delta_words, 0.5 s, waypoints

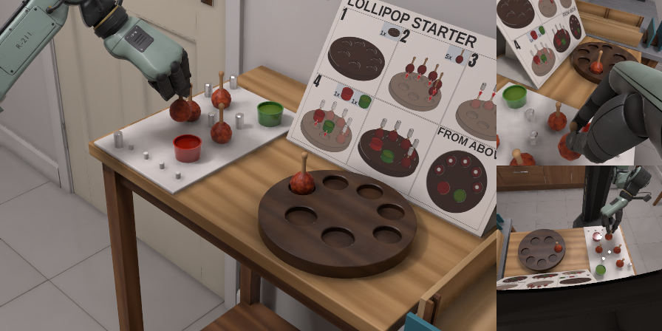R -112 642 1209, 28 90 34, 76 1 -65, 0, tips 19 42 148, 22 64 151, 8 52 79, -13 50 70. Camera 1602, 1 56 83, 100 -2 0

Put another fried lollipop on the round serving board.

R right 89 up 5 near 70 cw 5t501507498i501492498m500501499r500500500
